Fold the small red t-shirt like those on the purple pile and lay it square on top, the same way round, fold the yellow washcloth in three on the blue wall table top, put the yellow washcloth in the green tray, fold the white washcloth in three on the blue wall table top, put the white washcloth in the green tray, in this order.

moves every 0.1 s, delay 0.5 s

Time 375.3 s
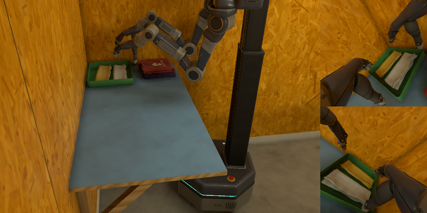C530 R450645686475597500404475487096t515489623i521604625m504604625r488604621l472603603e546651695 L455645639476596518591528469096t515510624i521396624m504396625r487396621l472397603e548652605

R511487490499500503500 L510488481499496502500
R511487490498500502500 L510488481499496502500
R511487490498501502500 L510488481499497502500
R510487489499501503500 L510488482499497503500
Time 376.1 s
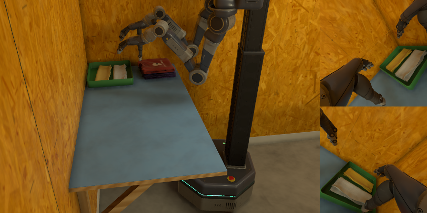C530 R458633677468595497406467491096t515489623i521604625m504604625r488605621l472603603e548652693 L462635623468594512591534477096t515510624i521396624m504396625r487395622l472397603e552654601

R509489491499501502500 L509490484499497502500
R509489491499501502500 L509491485499497502500
R509489492499500502500 L508491486499497501500
R508491493499500502500 L507491487499497501500
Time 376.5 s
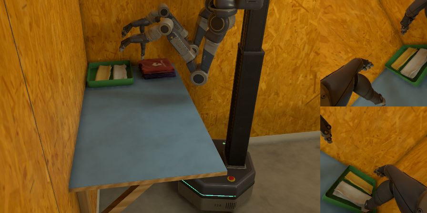C530 R463627672463593496407463493096t515489623i521604625m504604625r488605621l472603603e548652692 L467629614464593509591537481096t515510624i521396624m504396625r487395622l472397603e552654600

R507492494499501502500 L506491489499498502500
R506493494 L506492490499498502500e498499504
R505493495499500501500 L506494491e498499504
R504495497
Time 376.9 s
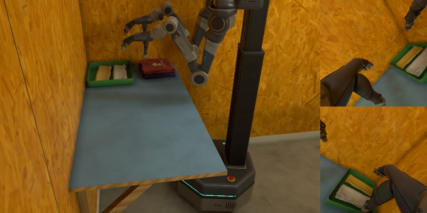C530 R466623669461592495408461494096t515489623i521604625m504604625r488605621l472603603e548652691 L470626608462592506591539485096t515510624i521396624m504396625r487395622l472397603e552654599

R502498499500500501500
L501499500
hold
hold
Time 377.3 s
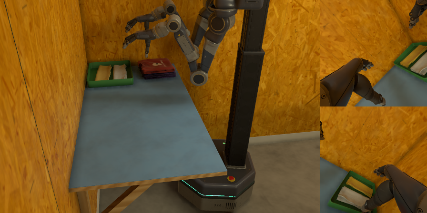C530 R468620666459591494409458495096t515489623i521604625m504604625r488605621l472603603e547651690 L472622604459591504590541487096t515510624i521396624m504396625r487395622l472397603e551654600

L501500500
hold
hold
hold
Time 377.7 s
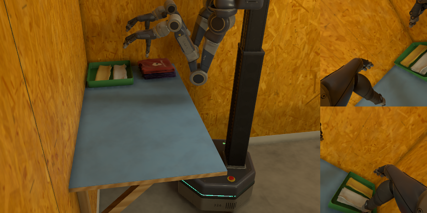C530 R468619666458591494410458495096t515489623i521604625m504604625r488605621l472603603e547651690 L472622603460591504590541487096t515510624i521396624m504396625r487395622l472397603e551654600

hold
hold
hold
hold
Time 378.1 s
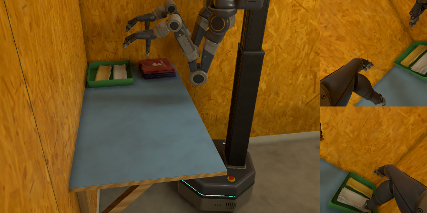C530 R468620666458591494409458495096t515489623i521604625m504604625r488605621l472603603e547651690 L472622603460591504590541487096t515510624i521396624m504396625r487395622l472397603e551654600

hold
hold
hold
hold
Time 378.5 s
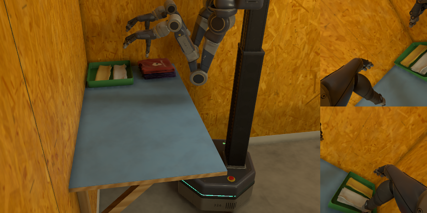C530 R468620666458591494409458495096t515489623i521604625m504604625r488605621l472603603e547651690 L472622603460591504590541487096t515510624i521396624m504396625r487395622l472397603e551654600

done
